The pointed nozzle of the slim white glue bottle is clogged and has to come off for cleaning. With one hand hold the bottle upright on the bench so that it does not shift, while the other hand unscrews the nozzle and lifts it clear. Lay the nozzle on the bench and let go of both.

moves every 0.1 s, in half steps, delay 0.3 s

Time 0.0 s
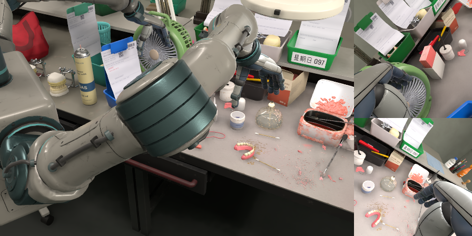C536 R542614430501600499579500561093t515490622i521603619m504605623r487605619l472601598e495558332 L480627522500600500421501438093t515510622i521397619m504395623r487394619l472398598e372577507

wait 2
Li501500500r500508502l500502501
Li502500500m501500500r500536501l501519507
Lm502500500r501558485l504543503
Li502500500r503562465l508561482
Lr504541461l509550468
Lr503518471l507528470
Ll503508486
Ll502501498
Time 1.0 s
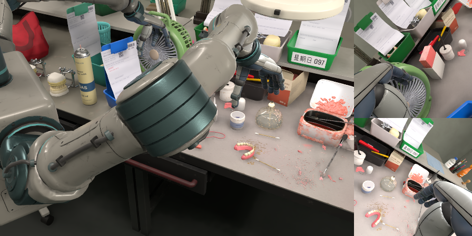C536 R542614430501600499579500561093t515490622i521603619m504605623r487605619l472601598e495558332 L480627522500600500421500438093t515510622i523397619m506395623r488450609l475439603e372577507

Rm500499500 Lr500501497l501501497
Ri498500500m500485501r500493502l500498501 Ll501501498
Ri496500500m500461494r500464501l501481507
Ri495500500m501442477r501441485l504457503 Ll501500498
Rm502447465r503437465l509439482 Lr500500499
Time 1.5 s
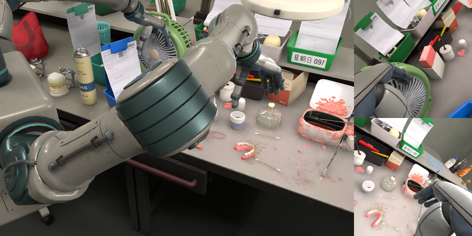C536 R542614430501600499579500561093t515490622i521603619m504604623r487605619l472601598e495558332 L480627522500600500421501438093t515510622i524397619m506395623r491468580l481467573e372577507

Rm502468470r505459461l509450468
Ri499500500r503483470
Rm501497493r501497490l503492483
Rm500499497r500499497l502498494
Rr500499497
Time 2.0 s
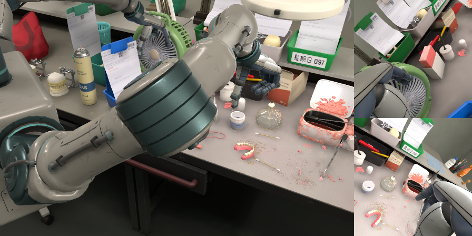C536 R542614430501600499579500561066t515490622i516603619m506538591r491534588l480537582e495558332 L480627522500600500421500438093t515510622i524397619m506395623r491469578l481468571e372577507

R500498500r500499496l501499498e498506499 L500498500e501506498
Re496514501 Le501512498
Re496520501 Le501518496
Re494524500 Le501520496
Re493526502 Le502522494
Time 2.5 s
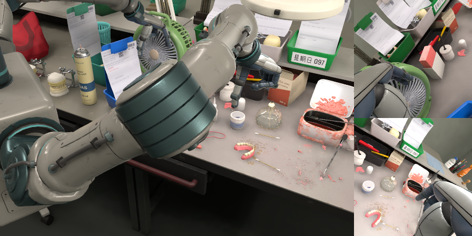C536 R542614430501600499579500561065t515490622i516603619m506536587r491532579l482532571e495559332 L480627522500600500421500438093t515510622i524397619m506395623r491469578l482468571e372577507

Re493530502 Le502526494
Re493530502 Le502526494
Re493530504 Le503526495
R502500501e493528504 Le503524495
Re493526504 Le503522495
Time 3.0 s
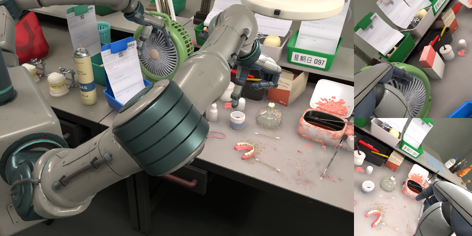C536 R542614430501600499579500561065t515490622i516603619m506536587r491532579l482532570e493566333 L480627522500600500421500438093t515510622i524397619m506395623r491469578l482468571e372583505

Re495522503 Le503516495
Re498516501 L500502500e503512497
R501502498 Le501508498
hold
hold
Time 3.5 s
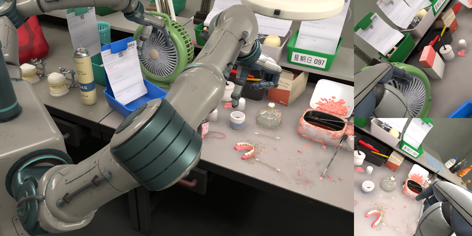C536 R542614431501600499579500561065t515490622i516603619m506536587r491532579l482532570e491574334 L480627522500600500421500438093t515510622i524397619m506395623r491469578l482468571e373590504

hold
hold
Re511512499
Re524528494
Re533538492
R502500499e534542494
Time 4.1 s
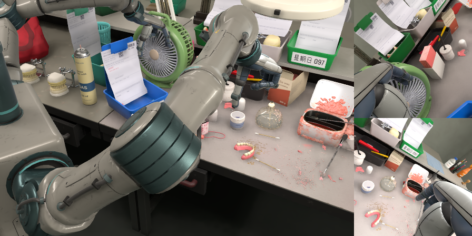C536 R542614430501600499579500561065t515490622i516603619m506536587r491532579l482532570e491574334 L480627522500600500421501438093t515510622i524397619m506395623r491469578l482468571e373590504

Re532542496 L500500500
R501502498e531542500
R501502498e529540501
R501502498500502500500t500505500i500496501e526538505 L502500501t500495500i500504501m500505500
R497504505504508499500t500512500i499489503e516526502 L509498498500502500500t500488500i500510503m500512500
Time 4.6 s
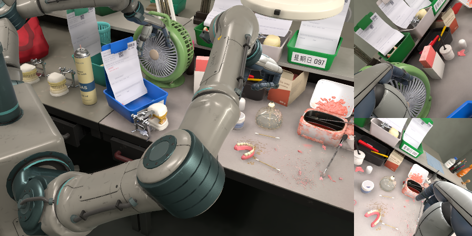C536 R542614430501600500579500562065t515490622i516603619m506536587r491532579l482532570e499584332 L480627522500600500421500438093t515510622i524397619m506395623r491469578l482468571e373590504

R489510512509516498500t500512500 L518494494500504500500t500488500m500512500
R480516520513522497500t500511500 L528490489500506500500t500489500m500512500
R477520523517528496500t500512500i500490502 L533488486500508500500t500488500i500510502m500512500
R477522525517532496500t500511500i500489502 L537490485500510500500t500489500i500512501m500512500
R475522526517532496500t500509500i500488501 L536490487500510500500t500491500i500512501m500512500
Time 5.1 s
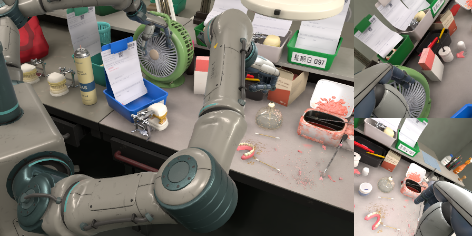C536 R540615432502600504584496555049t515501622i515594621m506536587r491532579l482532570e504592332 L483626521500600500420500440078t515499622i524405622m506406623r491469578l482468571e375589503

R474522528517530496500t500506500i500494501 L536492487500508500500t500494500i500510500m500512500
R476522527517530496500t500504500i500496500 L537492485501508498500t500495500i500509500m500512500
R477522525519532497500t500504500i500496500 L538494483501508498500t500495500i500509500m500505500
R476524527520532495500t500497500r500500499 L536496482500508500500t500494500m500505500
R476524529518532494500t501510498i501483498m500499497r500499496l501500498 L536498480500510500500t500493500i500507500m500503500
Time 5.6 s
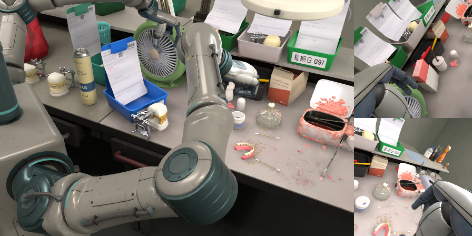C536 R534621440509598520595486528030t515514622i515581623m506536587r491532579l482532570e505591335 L493623517500600500415500447048t515486622i524421623m506424623r491469578l482468571e383585502

R476524529517532496500t500501500i500499500m501500500r500500499l500501500 L538500483500510500500t500492500e531502500
R476524529517532496500t500501500i500499500m500500501 L536502482501508498500t500499499i500505499m500503499
R476526529517532496500t499498501i499508501 L536504480500508500500t501488496i499509498m500508497r500501497l501500498
R478524527517532496500l500500501e499496558 L534504480500508500500t500497499i500501499m500502499r500500499l501500500
R480524528519532497500 L535508478499508498500t501488498i499504500m500504499r500500497l501500498
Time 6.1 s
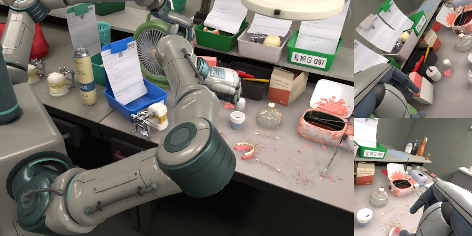C536 R528628448522592533597479492021t515519622i516573623m507536586r491531578l482532570e505586347 L504622512500600500411500455029t515476622i524432623m506432623r491469578l482468571e394583500

R480526530517530496500 L533510477501510498500t501485496i499506499m500506498r500501496l501501496
R478526529517530496500 L530512479500510500500t501483494i499508498m500507497l502501496
R478526529518532494500 L530514479500508500500t499508503i501494501m501494502r500500502l500499502
R480528530517532496500 L530516479500508500500t498514505r500499503l500499504
R483526533517532496500 L529520476500510500500i501491502
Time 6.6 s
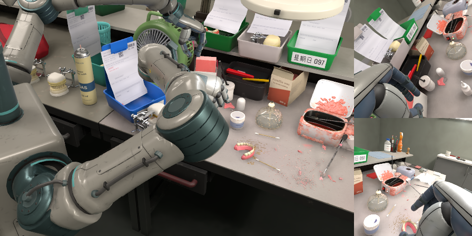C536 R523634455535585540591480463023t515518622i515577623m506536587r491532578l482532570e504585360 L512624506500600500407500462008t516462618i523440622m506439620r492470575l482468567e401583499

R484526531517532496500 L527522476501508498500m500497501r500499501
R484528531517530496500 L524522477501508498500t500502500l500500501
R486528531517532496500 L523524475500510500500
R488528530517532496500 L521526476500508500500e520514503
R488528532518532494500 L520528478498508499500
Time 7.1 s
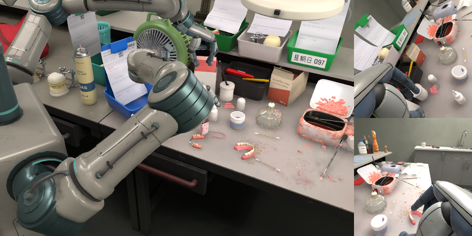C536 R519641463551576541575485435023t515518622i515577623m506536587r491532578l482532570e499586379 L520629500500600500405500470026t515472622i524432623m507432623r492469578l482468570e408583497

R490530532518530494500 L518530480498508499500
R494530531517530496500 L516530477500506500500
R498530532517532496500 L514532477
R499532535517528496500 L514532479
R506538539511518497500 L511528482
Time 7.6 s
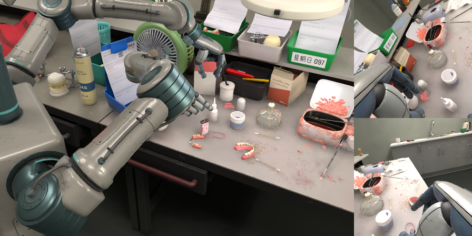C536 R516648472565566536552496415023t515518622i515577623m506536587r491532578l482532570e493593396 L525637494500600500403500477026t515473622i524432623m506432623r492468578l482468570e414586497

R514542541e484560537 L508524486
R518536534 L507518489
R517526523 L504512491
R512512511
R503504505
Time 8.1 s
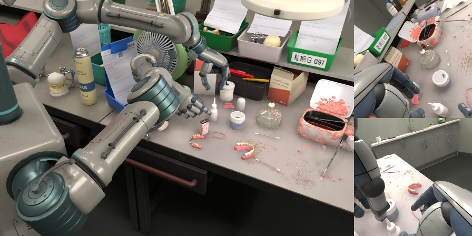C536 R518657482573561531536504407023t515518622i515577623m506536587r491532578l482532570e485606410 L528644489500600500403500478026t515473622i524432623m506432623r492468578l482468570e418587496

L500500500
hold
hold
hold
hold
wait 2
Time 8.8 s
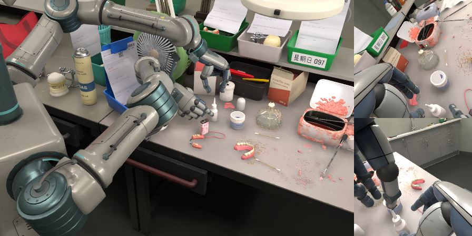C536 R520660485572561532537504407023t515518622i515577623m506536587r491532578l482532570e484611412 L529645488500600500403500478026t515473622i524432623m506432623r492468578l482468570e419587495

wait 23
R503508503t500503500i500497500
R509516506500502500500
R516522510
R518524511498502499500
R516524508
R514520508500502500500
R511514505
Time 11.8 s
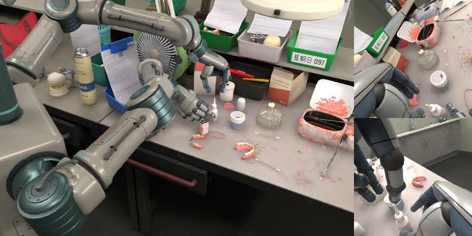C536 R523663486573561531536504407019t515521622i515574623m506536587r491532578l482532570e483614413 L529645488500600500403500478026t515473622i524432623m506432623r492468578l482468570e418587495

R507508504
R504504501
R502502501
hold
hold
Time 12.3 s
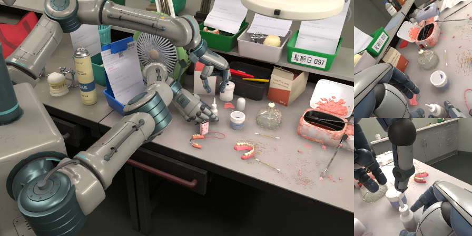C536 R526667488573562530534504406019t515521622i515574623m506536587r491532578l482532570e481619415 L529645488500600500403500478026t515473622i524432623m506432623r492468578l482468570e418587495

hold
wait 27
R499498502496500499500t500505500i500489499
R499498502492500498500
L499500502
Rt500505499i501495499
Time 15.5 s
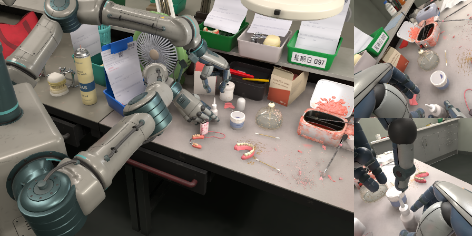C536 R526667488573562530535504406019t515521622i515574623m506536587r491532578l482532570e481619415 L529645488500600500403500478026t515473622i524432623m506432623r492468578l482468570e418587495

Rt500505500
Rt500501499i500502500
Rt500505499i500497500m500500499r500499499l501500500
Rt501509497i501491499m500498496r500499496l501499497
Rt501511497i502487498l502499496
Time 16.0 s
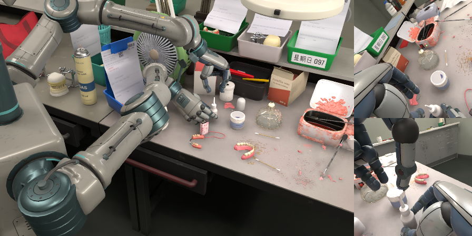C536 R526667488574562528535501406008t515527622i516564622m506536587r491532578l482532570e479620417 L529645488500600500403500478026t515473622i524432623m506432623r492468578l482468570e418587495

Rm500498496r500499496
Rt502517495i503484496m501498496r500499496l502500496 L500502500
R499504502t504529488i505473490m501498496r500499496l501499496 L499512498
R500506500t506539480i507463482m500499496r500499496 L500526494500502500500
R500506500t506540480i507463482m500499496r500499496l501499496 L500538494
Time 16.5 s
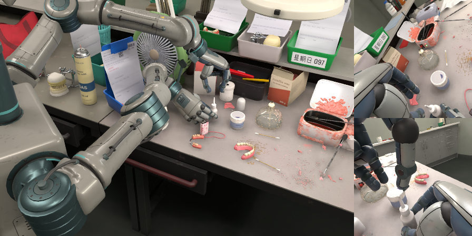C536 R526667488574562528535501406006t515527622i516562622m506534583r492530575l483531566e479620417 L529645488500600500403500478026t515473622i524432623m506432623r492468578l482468570e418587495

Rt505540480i508462481m500499496r500499496 L500546494e504514507
Rm500499496r500499496l501500497 L501542496501500498500
Rt505540479m500499496r500499496l500500498 L501536498
L501526498
Rm500500497r500500496l500501499 L500518500
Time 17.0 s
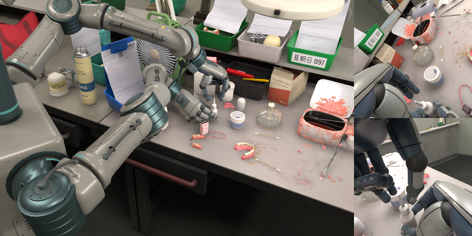C536 R526667488574562528535501406003t516529622i516561622m507532576r492529569l484530560e479620417 L528655487500600500402500479026t515473622i524432623m506432623r492468578l482468570e420590496

L502510501
hold
Rm500501498r500500497l501500500
hold
Lt500495500i500506500m500505500
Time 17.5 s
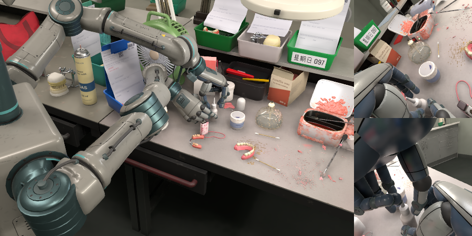C536 R526667488574562528535501406003t516529622i516561622m507532572r492528566l483531557e479620417 L528659486501600500402501479026t515473622i524432623m506432623r492468578l482468570e420590496

L499500502
L499498502t500495500i500506499m500505500
L501498502t500496500i500505499m500505500
L501500502t500496500i500504499m500505500
Lt500496500i500502500m500505500
Lt500501500
Lm500501500
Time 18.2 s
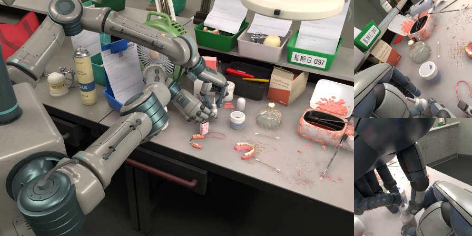C536 R526667488574562528535501406003t516529622i516561622m507533571r492528564l483531557e479620417 L528659487501600500402501479013t515467622i524440622m506438623r492468578l482468570e420590496

Lt500498499i500498500m500502499
Lt501493498i499500500m500504498r500501499l501500500
Lt501492498i499501500r500501496l501501497
Ll502501496
Lm499504499r500501496
L502500501500498500500t500491497i500503499m499506497r500501496l502501496
L502500501500484500500t501485494i499506498m499509496r500501496
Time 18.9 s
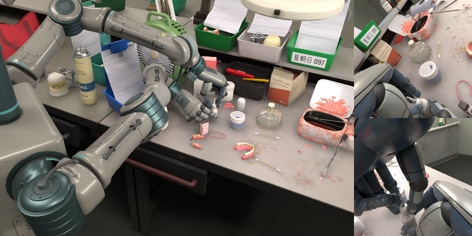C536 R526667488574562528535501406003t516529622i516561622m507533571r492528564l483531557e479620417 L528659487501600500402501479010t515466622i523440622m507441623r492469577l482468569e420590497

L500500500500468500500t502480492i499508498m499511495r500501496l501500496
L501500498500446500500t503477490i499509497m499512494r500501496l501500497e525462453
L502498499500434500500t504475489i498510497m499514494r500501496l501500497
L502498501502454501500i498511497m500515493r500501496l501500497
Lt507474487r500501496
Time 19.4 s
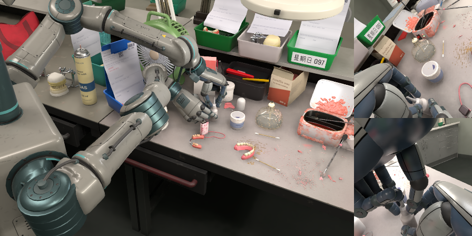C536 R526667488574562528535501406003t516529622i516561622m507533571r492528564l483531557e479620417 L528659487501600500406500467007t514464621i523442622m506442623r492470572l483470563e421587494

Lt507477489i498510497r500501496l500500498
Lt506483493i499504499m497510495r500500496l500500498
L502500499500496500500m496511495l500499499
L502500499500474500500t507475488i498508497m497515492
L500500500500452500500t508474487i498510497m499515492r499499498e529488458
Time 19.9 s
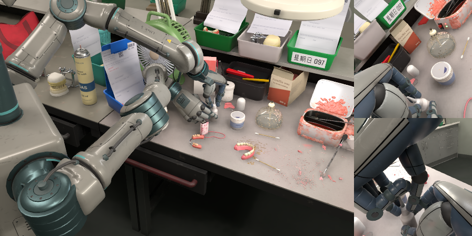C536 R526667488574562528535501406003t516529622i516561622m507533571r492528564l483531557e479620417 L528659487500600501420501439006t513464622i524443622m509442623r492472567l484470559e426582485

L502498501500444500500t509471485i497512496m499517491
L502498501500446500500t511468482i497514495m498520489
L500498500500466500500t512465479i496515494m497522487r500500498
Lt514465479m496523487l501500500
Lt515463478i496516493m498526486
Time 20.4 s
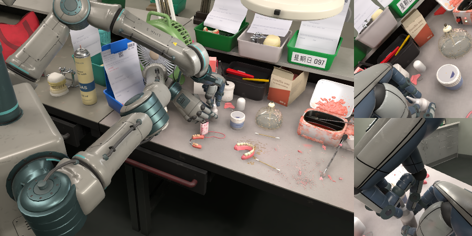C536 R526667488574562528535501406003t515529622i516561622m507533571r492528564l483531557e479620417 L528659487500600500441500419005t511463621i524444622m507441623r492471565l483469557e432580477

L500506500t513471483m498522488
L502506499500498500500t513469482i498515494
L501506498500484500500t514468480m499521487
L500506500499472502500
L502506499499480502500
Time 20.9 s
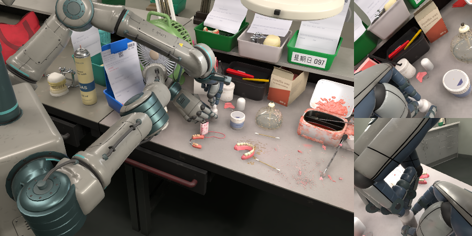C536 R526667488574561528535501406003t515529622i516561622m507533571r492528564l483531557e479620417 L528658487501600501454501411000t511458620i521447620m506446622r492471564l483469556e434579473

Lt516467479
hold
L500506500
L500506500498496501500
L500506500498484501500
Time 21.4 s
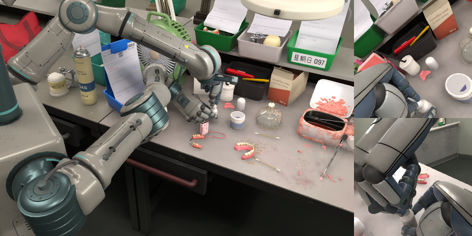C536 R526667488574561528535501406003t515529622i516561622m507533571r492528564l483531557e479620417 L528658487501600501466501406000t509458620i520448620m505446622r492471564l483469556e437580469

L500506500498474499500t517467478m499521487e518512486
L501506498498480499500
hold
L500506500499498502500t519466478i500513494m499522487
hold
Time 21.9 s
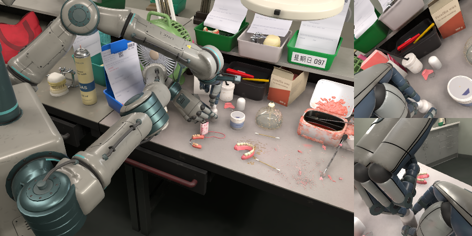C536 R526667488574561528535501406003t515529622i516561622m507533571r492528564l483531557e479620417 L528658487501600501478501403000t509458620i520448620m506446622r492471564l483469556e439581467

hold
L500506500498484501500
L500506500498470499500
L501506498498478499500
hold
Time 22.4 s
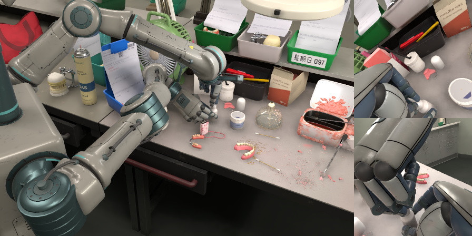C536 R526667488574561528535501406003t515529622i516561622m507533571r492528564l483531557e479620417 L528658487500600501481501402000t509458620i519448620m505446622r492471564l483469556e441582466

Lt520465477m499521486
hold
Lt515473485i501511496m499517490
L502506499t506490496i501503499m500506497r500500499
Lt500501500i499499500m500499500r500500501l500500501
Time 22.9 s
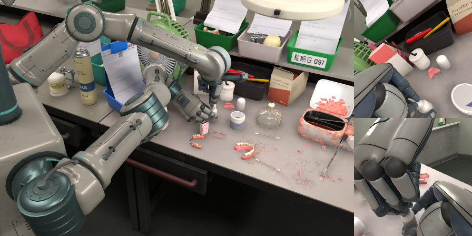C536 R526667488574561528535501406003t514529622i516562622m507533571r492528564l483531557e479620417 L528658487501600501493501400000t509458620i519448620m505447622r492471564l483469556e442583464

Lt500503500i498496501m500497500r499500500l499500500
Lt500505500i498495501m500495500r500500499l500500499
Lt504512501i500484502m500487500r500499506l500500506
Lt507513502i502481502m500485501r500499507l500500505
Lt506509502i504482501r500499506l500499508
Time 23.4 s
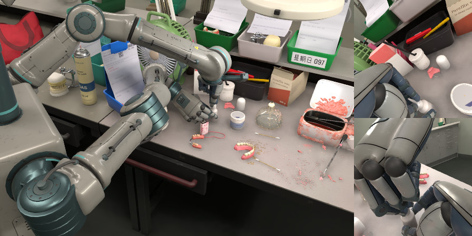C536 R526667488574562528535501406003t515529622i516562622m507533571r492528564l483531557e479620417 L528658487501600501493501400000t508460620i520447620m506446622r492471565l483469557e443583463

Lt503502501i504494500m500498500r499498508l500499509
Lt501499500i503505500m500502500l500499509
Lr499500504l500500505
Lr500499502l500499502
Lm501501500r500500501l500499502
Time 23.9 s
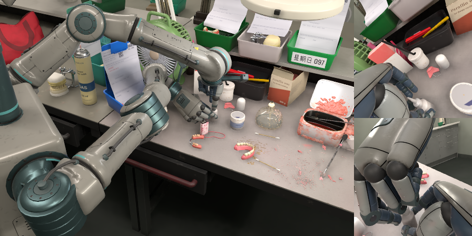C536 R526667488574562528535501406003t515529622i516562622m507533571r492528564l483531557e479620417 L528659487501600500493500400028t514472622i523427623m506431623r492470574l482469566e443583464

hold
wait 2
L500502500500504500500
L500502500500534500500e476486527
L501502502500568500500
L499500502500584500500e442480572
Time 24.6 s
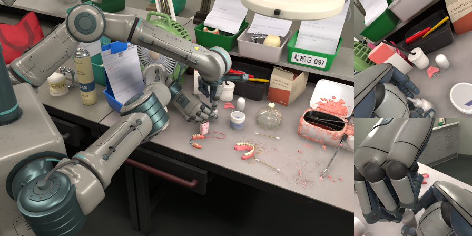C536 R526667488574562528535501406003t515529622i516562622m507533571r492528564l483531557e479620417 L528659487501600500493500400023t515471622i524434623m507434623r491469578l482468570e443583464

L500500500500588500500
L501502498500588500500
L500504500500588500500e444530589
L500504500498588499500
L499502502498582499500
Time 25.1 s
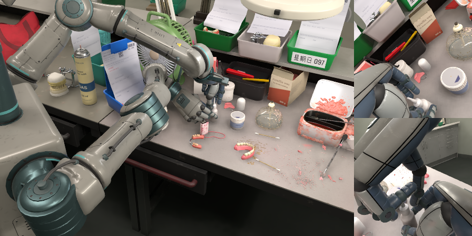C536 R526667488574562528535501406003t515529622i516561622m507533571r492528564l483531557e479620417 L528659487500600501434501425023t515471622i524434623m507434623r491469578l482468570e429580481

Rt506539480m500500499 L499502504498550499500
L501500502498518499500
hold
L502500501500500500500
hold
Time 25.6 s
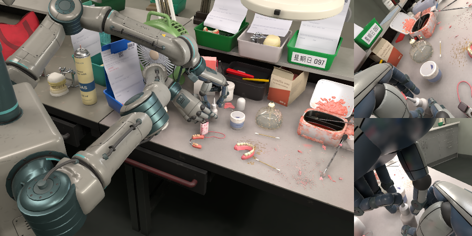C536 R526667488574562528535501406003t516529622i516561622m507533570r492528564l483531557e479620417 L528659487500600500402500478023t515471622i524434623m507434623r491469578l482468570e420590496

hold
L502502501
hold
hold
L499502502
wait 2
L502502501t500496500i500504500m500505500
L500504500
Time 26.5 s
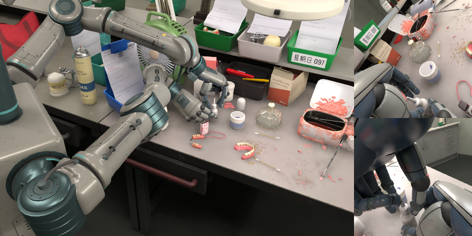C536 R526667488574562528535501406003t516529622i516561622m507533570r492528564l483531557e479620417 L528659487500600500402500479023t515471622i524434623m507434623r491469578l482468570e421590496

L500504500t500496500i500504500m500505500
Lt500496500i500504499m500505500
Lt500496500i500504499m500504500
Lt500496500
Lt500501500i500501500m499500500
hold
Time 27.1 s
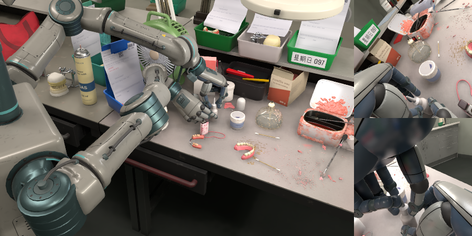C536 R526667488574562528535501406003t516529622i516561622m507533570r492528564l483531557e479620417 L528660487500600500402500479011t515466622i524440622m507441623r491469578l482468570e421590496

hold
L500502500500484500500t501494499i499498501m500503499e504492491
L500502500500466500500t502482494i499505499m500509496r500501497l501500498
L502500499500446500500t504471487i498511497m499515493r500501496l502501496
L502498499500436500500t503476489
L502498501501456498500t505476488i498512496r500501496l502501496e523474458
